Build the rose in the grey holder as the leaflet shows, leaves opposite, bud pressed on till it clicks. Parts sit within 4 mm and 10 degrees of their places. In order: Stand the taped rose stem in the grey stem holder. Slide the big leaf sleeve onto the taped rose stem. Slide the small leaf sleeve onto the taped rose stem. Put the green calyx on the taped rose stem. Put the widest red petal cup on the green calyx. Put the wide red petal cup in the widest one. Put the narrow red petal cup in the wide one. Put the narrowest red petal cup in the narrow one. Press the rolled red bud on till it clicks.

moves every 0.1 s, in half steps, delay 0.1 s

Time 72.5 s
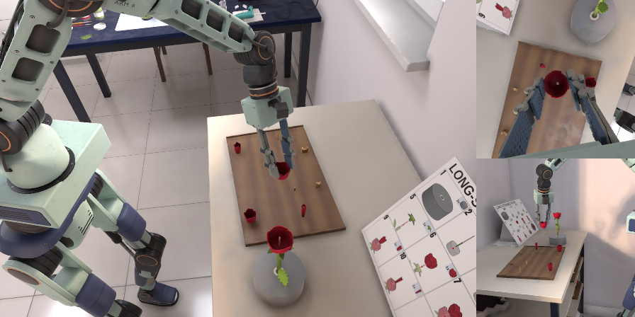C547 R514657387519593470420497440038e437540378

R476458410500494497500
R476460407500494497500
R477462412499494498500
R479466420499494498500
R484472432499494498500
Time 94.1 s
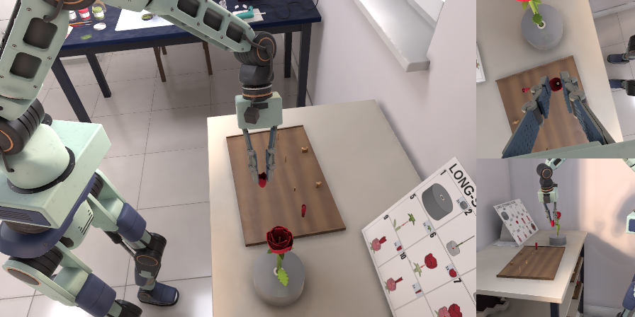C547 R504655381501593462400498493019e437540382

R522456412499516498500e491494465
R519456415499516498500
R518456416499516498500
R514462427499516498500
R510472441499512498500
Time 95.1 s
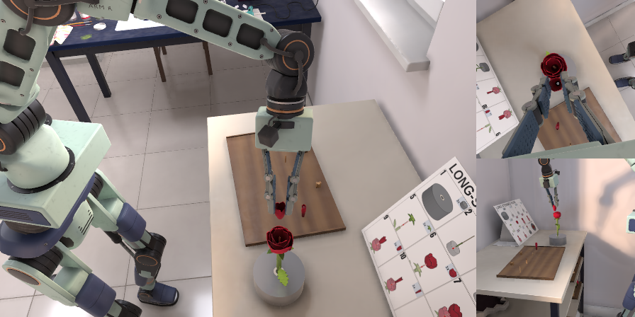C547 R511639349495592462401500515019e435539369

hold
R501500492
R499502480
R497504466
R496508459
R497512469
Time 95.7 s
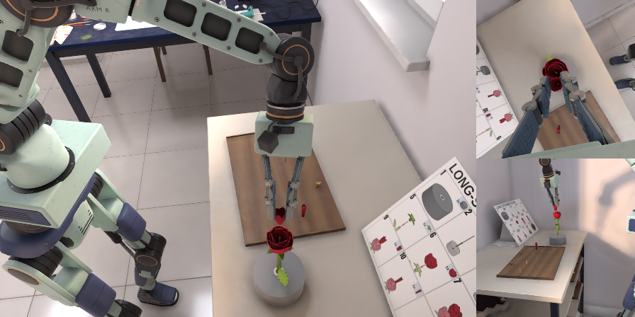C547 R510640344495592462401500515019e434539368

R498516483
hold
hold
hold
hold
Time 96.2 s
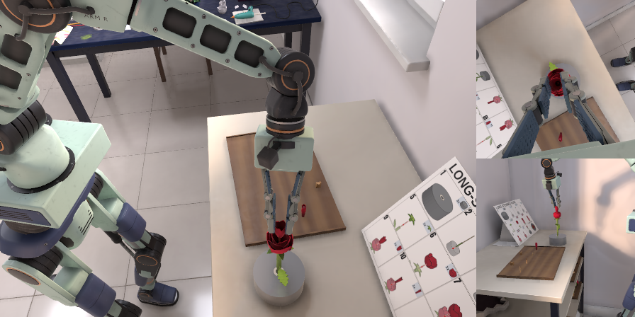C547 R510642340495592462401500515019e435540366

R500502500
R500504500
R499506498
R499508498
R500510500
R500510500
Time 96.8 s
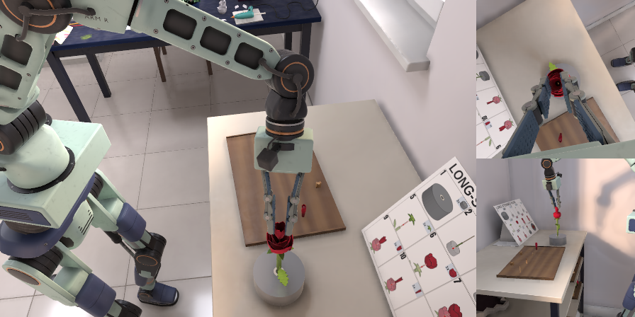C547 R510644340495592462401500515019e435540366

R500510500
R500510500
R500510500
R498510501
R498510501
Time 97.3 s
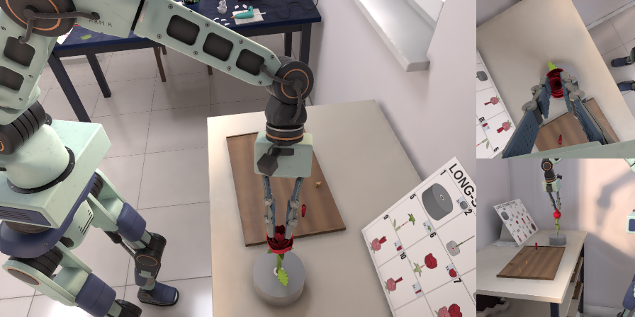C547 R510646340495592462401500515019e436541366

R500508500
R500508500
hold
hold
hold
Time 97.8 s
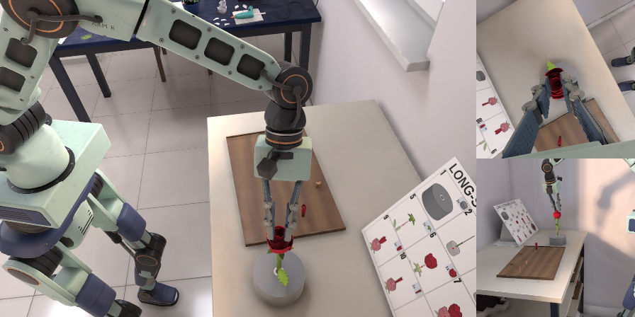C547 R510649340495592462401500515019e437542366

R500500500500500500513
hold
hold
hold
hold
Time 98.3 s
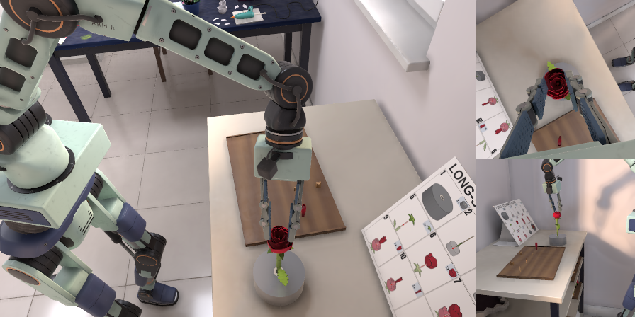C547 R510649340495592462401500515033e437541366

hold
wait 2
R500490503
R502480509
R511484525
R521500543501502502500
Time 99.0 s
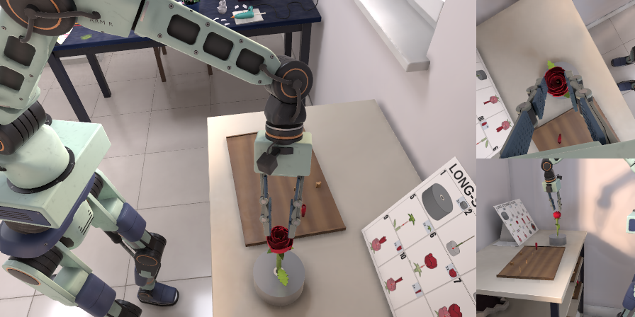C547 R510646341495592462401501515033e436541366

R532528559
R539550570
R538560575500500503500
R535560578501500502497
R535560581
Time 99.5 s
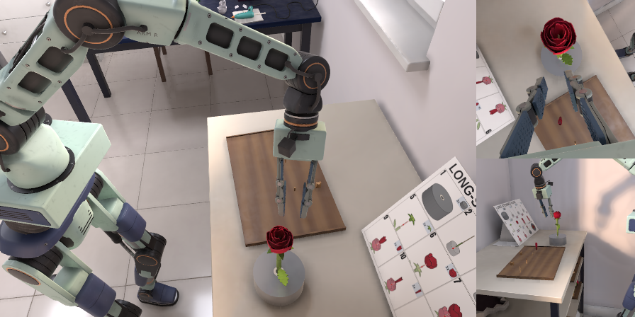C547 R519656359492593463401498516033e446550373

R535556581
R533554582500500497500
R532552580502500496500
R524550571
R520546557502500496500
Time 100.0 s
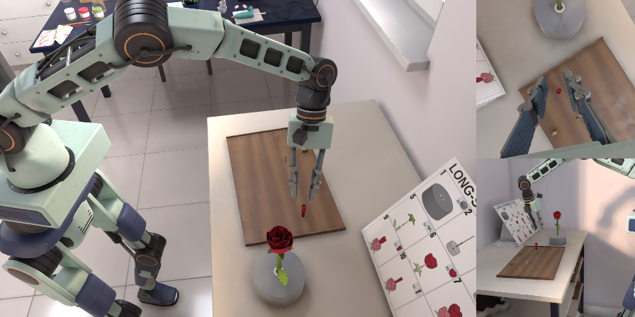C547 R529672382493593464401499516030e457566384

R512538532
R505526512
R501512502
hold
hold
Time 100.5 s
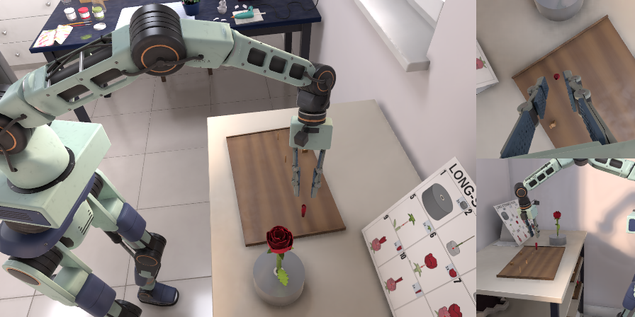C547 R531679388494593464401500516030e460574389

R499506498
R499516496500502500500
R499528493498502501500
R499538490497502500500
R497540490
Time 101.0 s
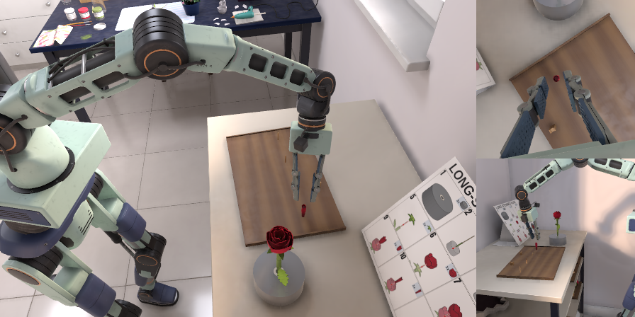C547 R530684387494593464402500517030e461576389

R497534490
R499524493500500500500
R500518494
hold
hold
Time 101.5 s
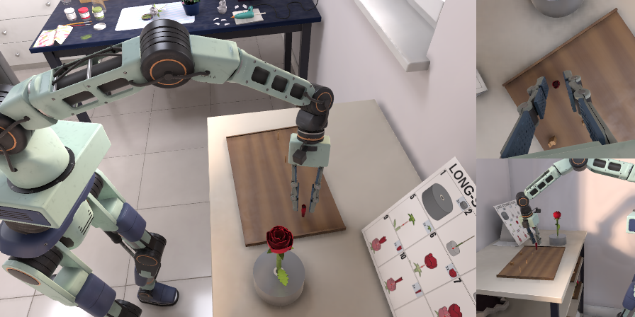C547 R530691384494593463402500518030e463580389

R500500500500500500477
hold
hold
hold
hold
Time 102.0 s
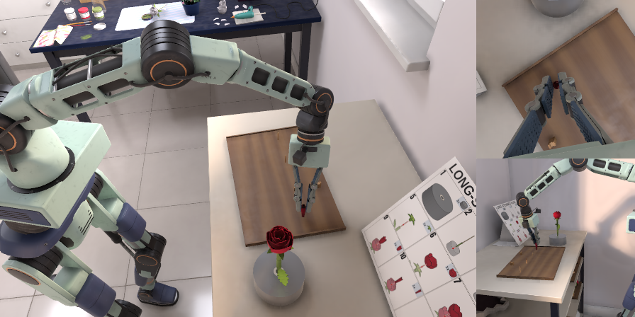C547 R530691384494593463402500518012e463581389

hold
hold
hold
R500488500
R500476500e496486493
R500464500e494480490
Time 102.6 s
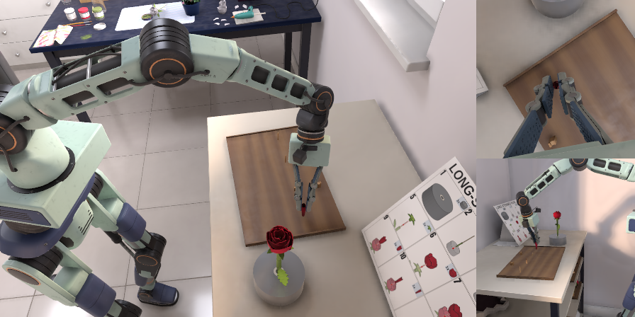C547 R530689384494593463402501518011e463580389

R497452497
R492436488
R483426475
R475424458500502503500
R469426448
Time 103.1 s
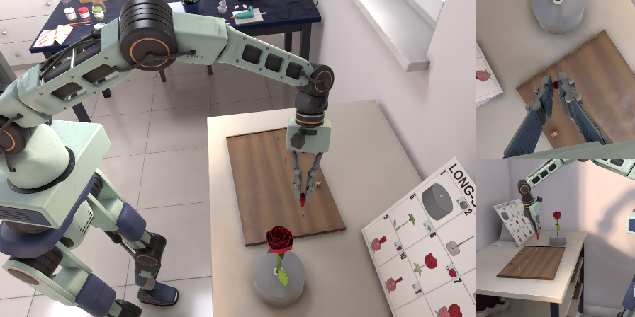C547 R528673381494593463402501518011e458569386

R466428442
R464428439501502502500
R465428438
R465428438498502501500
R466428439
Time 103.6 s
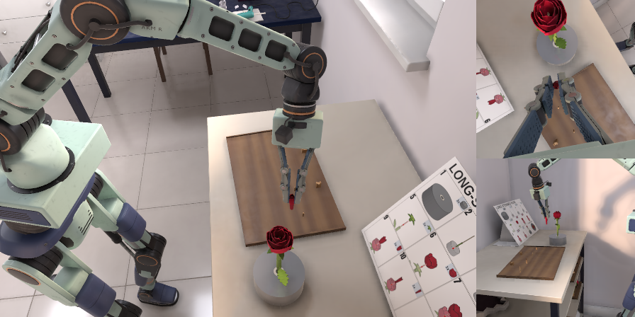C547 R518653364493593464402500519011e447550376

R468430438498502501500
R472440443
R480454452
R487470464
R493486474
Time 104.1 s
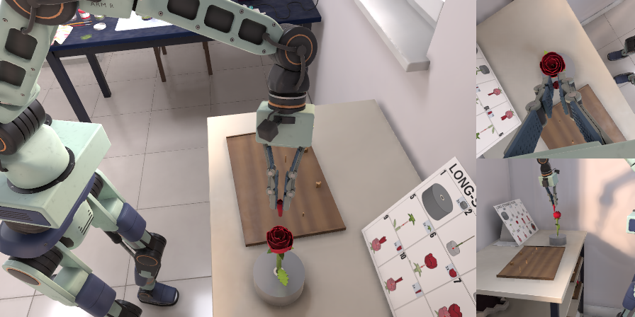C547 R510637349493593463402500520011e435539370

R500496487
hold
hold
hold
R499502493
R498502483
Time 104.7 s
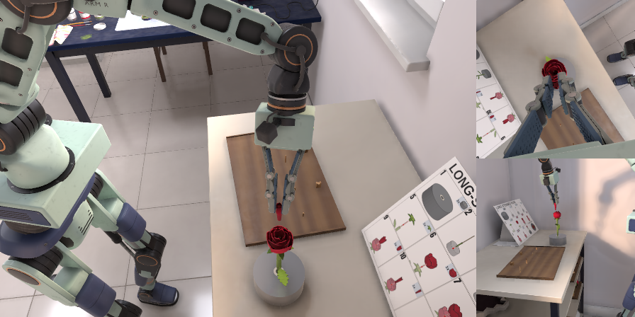C547 R510636346492593463402500520011e434538369

R498508470502502499500
R500512466
R500516476
R501516492
R500510500
